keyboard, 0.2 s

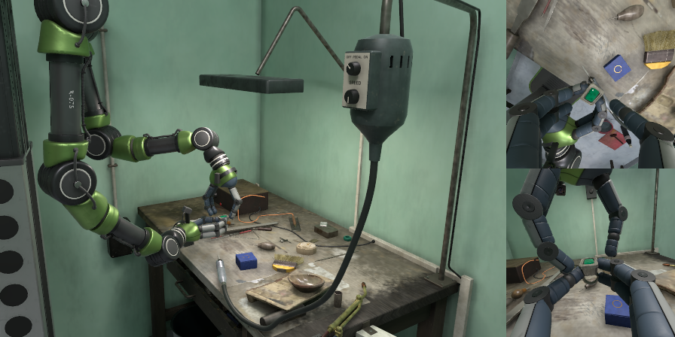R -98 498 1265, 85 -8 53, 53 2 -85, 16, tips 0 -16 145, 12 16 146, -12 16 146. L -95 466 1265, -5 100 -5, 88 2 -47, 53, tips 0 36 145, 12 -34 146, -12 -34 146. Base. Camera 645, 0 25 97, 100 -1 0

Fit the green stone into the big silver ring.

R> x15 L> r6 x1
